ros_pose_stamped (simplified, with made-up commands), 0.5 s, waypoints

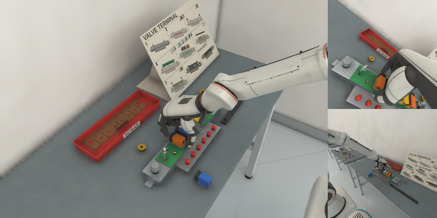R 632 18 893, 0 0 -100, 100 -7 0, 42, tips 21 23 176, 21 111 178, 9 61 101, -14 58 89, -31 56 80. Base. Camera 306 631 1695, 38 -61 -69, -86 -51 -1
pose: {position: {x: 0.6317, y: 0.0178, z: 0.8932}, orientation: {x: 0.733, y: 0.681, z: 0.002, w: 0.001}}
gripper: {position: 0.0421}
thumb: {thumb_x: 0.0211, thumb_y: 0.0226, thumb_z: 0.1765}
index: {index_x: 0.0212, index_y: 0.1111, index_z: 0.1782}
middle: {middle_x: 0.0092, middle_y: 0.0609, middle_z: 0.1012}
ring: {ring_x: -0.0139, ring_y: 0.0579, ring_z: 0.0887}
little: {little_x: -0.0306, little_y: 0.0562, little_z: 0.0799}
base: {forward: 0.0000, left: 0.0000, turn_left: 0.000}

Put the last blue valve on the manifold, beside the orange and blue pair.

pose: {position: {x: 0.6269, y: 0.0206, z: 0.9169}, orientation: {x: 0.733, y: 0.681, z: 0.002, w: 0.001}}
gripper: {position: 0.0429}
thumb: {thumb_x: 0.0211, thumb_y: 0.0222, thumb_z: 0.1764}
index: {index_x: 0.0213, index_y: 0.1116, index_z: 0.1781}
middle: {middle_x: 0.0092, middle_y: 0.0617, middle_z: 0.1052}
ring: {ring_x: -0.0139, ring_y: 0.0569, ring_z: 0.0934}
little: {little_x: -0.0300, little_y: 0.0567, little_z: 0.0831}
